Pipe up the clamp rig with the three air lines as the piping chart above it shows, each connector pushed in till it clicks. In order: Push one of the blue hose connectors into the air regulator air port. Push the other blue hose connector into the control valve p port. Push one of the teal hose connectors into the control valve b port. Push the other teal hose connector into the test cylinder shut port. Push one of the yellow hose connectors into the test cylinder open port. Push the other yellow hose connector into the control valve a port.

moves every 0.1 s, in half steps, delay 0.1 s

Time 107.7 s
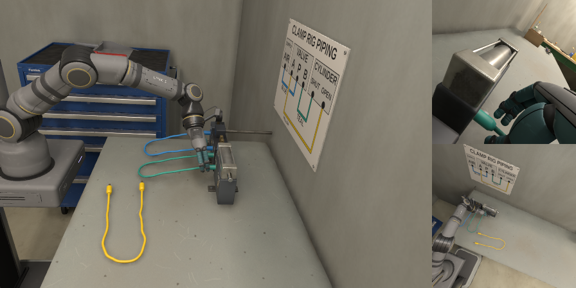C529 R500625451523597492505490401023t513521605i520557606m506557605e416559453

R476446473502458501500m500506500
R470454459502440501500
R469470452502428501500
R471484448501422503500e407446466
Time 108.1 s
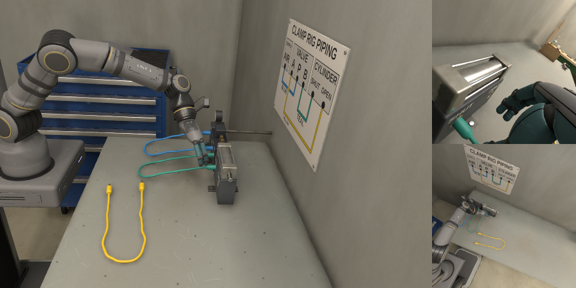C529 R496616447524597499530491405039t513514605i520566606m506566605e406550450

R472492446501422503500
R469494447502422501500
R465496452502422501500
R460496456502422501500
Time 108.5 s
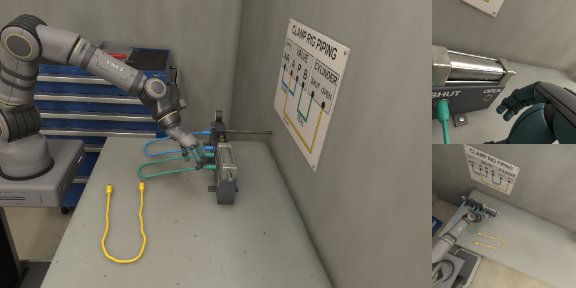C529 R491615438520597510570493429040t513514605i520566606m506566605e391542444

R457498458500426500500
R446500462500428500500
R431504468500428500500e426522397
R411506475500428500500e408538384
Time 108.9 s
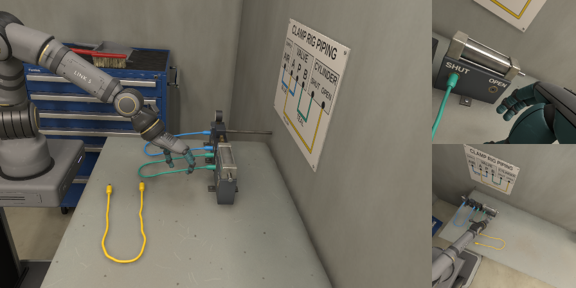C529 R482616432513598517594494466040t513514605i520566606m506566605e380540437

R393508488501430498500
R388518497501438498500
R398530504501446498500
R427540509502462501500
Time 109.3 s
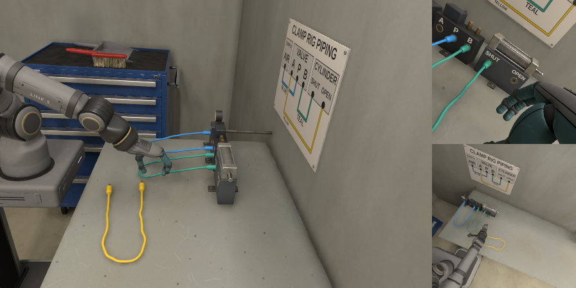C529 R464618429506598520600493504040t513514605i520566606m506566605e364547419

R460544510501478503500
R485536510
hold
R501508503
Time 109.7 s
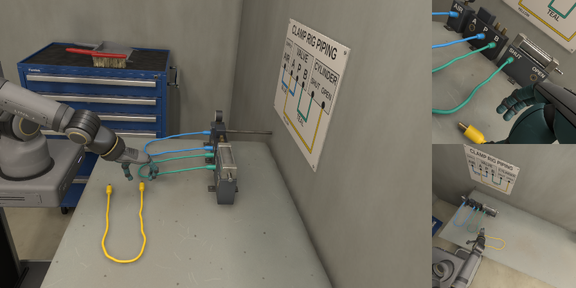C529 R457625431503598521598494517040t513514605i520566606m506566605e357554411

hold
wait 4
R503502499
hold
hold
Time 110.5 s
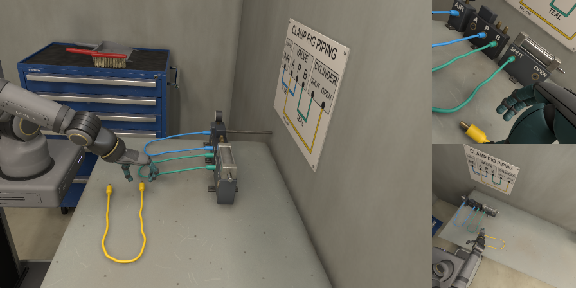C529 R457626431502598521598494517040t513514605i520566606m506566605e358554411

R502500501
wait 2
R503514504t500504500i500496500m500497500
R501528507t500506500i500494500m500495500
R501540510t500506500i500494500m500495500
R501542510t500505500i500494500m500495500
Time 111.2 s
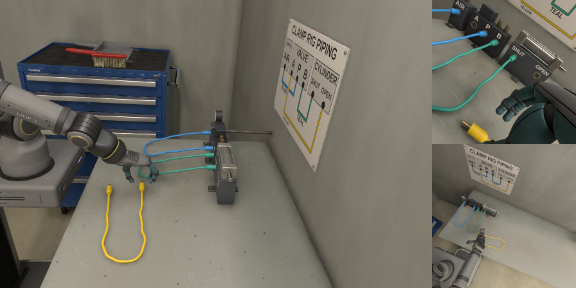C529 R457627431502598521598494517036t513515605i520564606m506564605e359554411

R501536510t500505500i500494500m500495500
R502526505t500505500i500494500m500495500
R501516503t500505500i500493500m500495500
Rt500505500i500493500m500495500
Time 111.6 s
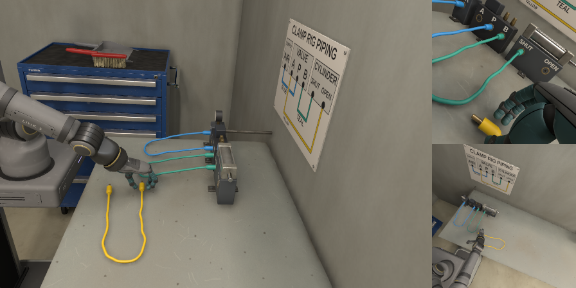C529 R457634433502598521598494517021t513522605i520555606m506557605e362555410

Rt500505500i500493500m500495500
Rt500505500i500493500m500495500
Rt500500499i500498499m500495500
R502502501t500500499m500495500
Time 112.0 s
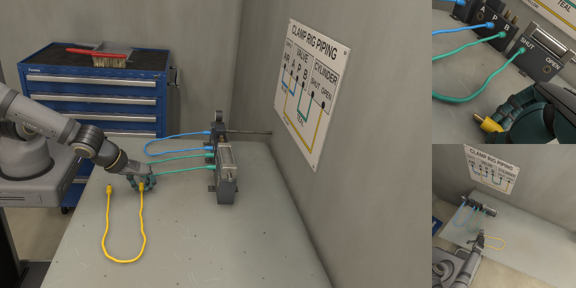C529 R457635433502598521598494517012t513526605i521550607m506551605e362555410

Rt500503499i499498499m500499500
Rt501510498i499493499m500499499
Rt501515496i498491498m499497498
Rt501517495i498489497m499494497
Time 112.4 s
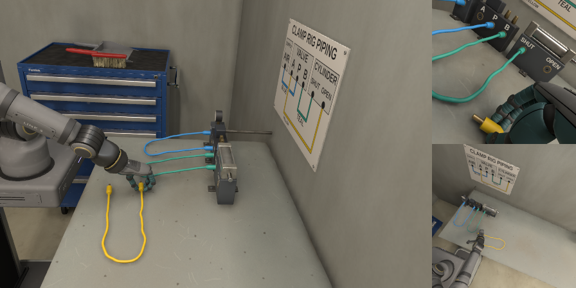C529 R457635433502598521598494517011t513526605i521549606m506549606e362555410

hold
Rt502516495
R500492500i497490496
R500476500501504498500
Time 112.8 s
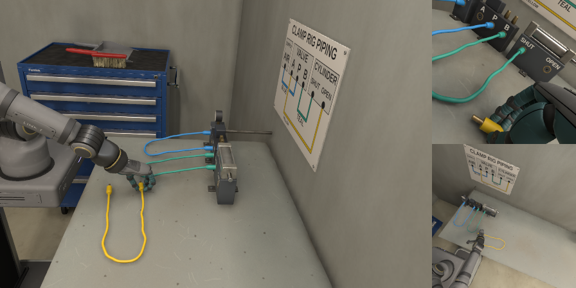C529 R457635433502598521598494517009t512527605i522548607m505549605e362555410

R505448498501510498500
R511420497500518500500
R533412488500524500500
R563426480500526500500
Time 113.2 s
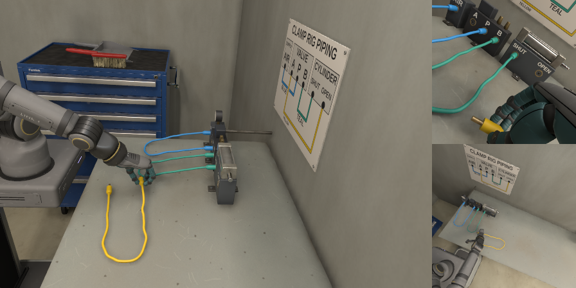C529 R458628433504598521599493511008t512527605i521547606m505549605e359552413

R590450471502530501500
R600474470502538501500
R588488475500548500500
R563496484498560499500
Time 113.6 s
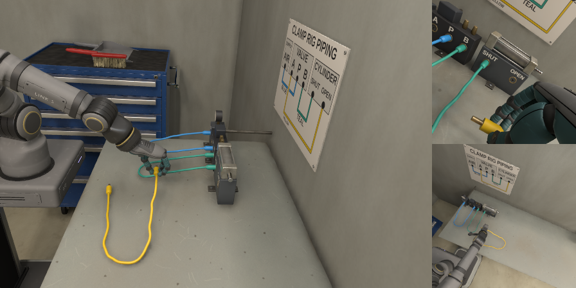C529 R470618429507597521600495494008t512527605i521547606m505549605e368546421

R540498492498566499500
R526498498498570499500
R520496501498570499500
R517494502499572497500
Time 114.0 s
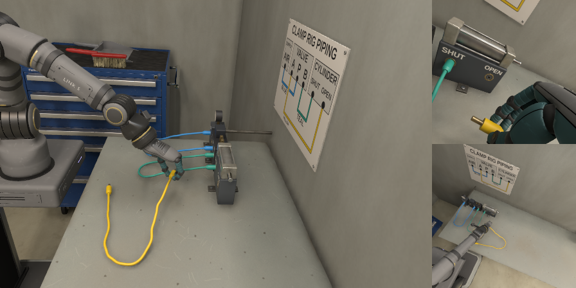C529 R479618427513598518591496458008t512527605i521547606m505549605e379540438

R515496501499572497500e527500535
R515498501496574498500e531506514
R516502500496574498500t504516495m500494497
R517502502496574498500
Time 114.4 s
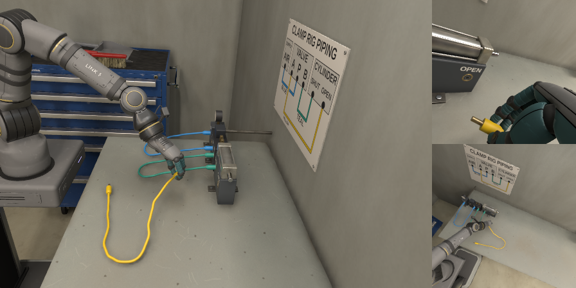C529 R482618428519597512570496429008t511527605i521547606m505549605e384539447

R519504503498574499500
R520508504500574500500
R527514505500568500500
R535524507500558500500
